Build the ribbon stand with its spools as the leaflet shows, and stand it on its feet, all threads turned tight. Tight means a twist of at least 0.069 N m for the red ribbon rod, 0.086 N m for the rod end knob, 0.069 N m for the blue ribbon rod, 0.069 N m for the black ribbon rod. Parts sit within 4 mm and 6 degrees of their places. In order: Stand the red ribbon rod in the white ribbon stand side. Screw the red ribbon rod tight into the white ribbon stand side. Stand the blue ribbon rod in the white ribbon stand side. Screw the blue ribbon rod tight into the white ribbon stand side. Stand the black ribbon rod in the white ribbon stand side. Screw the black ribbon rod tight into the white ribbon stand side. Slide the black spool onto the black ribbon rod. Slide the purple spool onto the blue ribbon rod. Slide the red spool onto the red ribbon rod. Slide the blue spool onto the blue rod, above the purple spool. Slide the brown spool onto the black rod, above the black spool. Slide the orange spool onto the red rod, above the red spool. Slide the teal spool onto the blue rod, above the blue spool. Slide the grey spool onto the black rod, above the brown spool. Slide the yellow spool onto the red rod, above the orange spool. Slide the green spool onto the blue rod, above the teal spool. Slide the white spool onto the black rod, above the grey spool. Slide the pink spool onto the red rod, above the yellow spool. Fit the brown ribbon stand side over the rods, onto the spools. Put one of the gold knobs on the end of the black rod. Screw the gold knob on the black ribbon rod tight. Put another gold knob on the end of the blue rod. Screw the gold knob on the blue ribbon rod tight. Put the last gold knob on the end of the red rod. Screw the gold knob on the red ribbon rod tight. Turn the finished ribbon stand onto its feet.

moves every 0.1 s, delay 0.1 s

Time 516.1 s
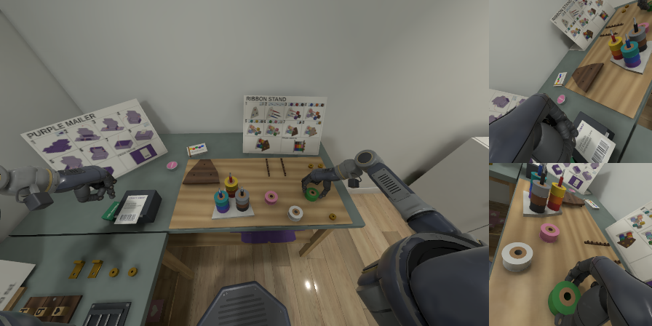C548 R576650342489598482415500553049t515513625i524577626m506576626r490540566l478539560e616595265 L401608313500600500455500411000t521456580i518452624m506456575r490460566l477462559e387604231

R464465494500498500500t501513498i499495499m500495499l501501497e504487507
R452469492500497500500t501513498i500493499m500493499r500500497e502488511
R447473491500497500500r500500497l501501498e499491516
R446475491500497500500l500500498e497492519
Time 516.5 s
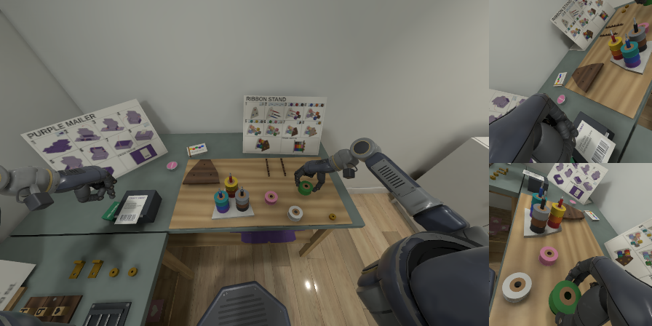C548 R565636341490598482414500551047t515515624i524577625m506577625r490540564l479539557e617590267 L401608313500600500455500411000t521456580i518452624m506456575r490460566l477462559e387604231

R446475490500497500500r500500497l500500498e494490524
R446475490500497501500e492489527
R446475491500497501500r500501497l500501498e489488531
R446474491500498501500e485486535
